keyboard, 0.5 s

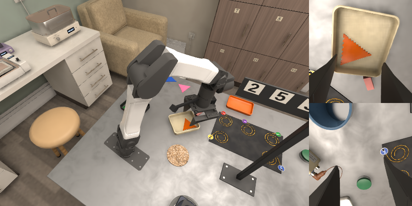R 514 513 131, -1 100 0, -84 -1 55, 75. L 148 590 407, -2 100 3, -23 -3 97, 75. Camera 640, 0 77 64, 100 0 0

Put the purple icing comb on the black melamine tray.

L> a46 r18 w67 e10 l1
